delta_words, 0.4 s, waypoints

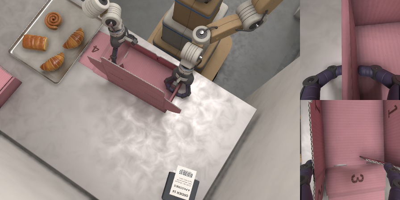R -112 1285 483, 13 96 -25, -58 -13 -81, 126, tips 0 -75 146, 0 75 146. L 103 1350 320, -20 85 -48, -86 9 51, 12, tips 0 21 128, 0 -8 134. Base. Camera 1360, -1 98 22, 100 1 0

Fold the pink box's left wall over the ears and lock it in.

R right 2 down 8 away 3 tipaway 2 tipright 1 close 8t500501500i500473507 L left 2 up 1 near 2 tipnear 2 ccw 1 tipright 1 close 12t500482493i500527477 B499501500
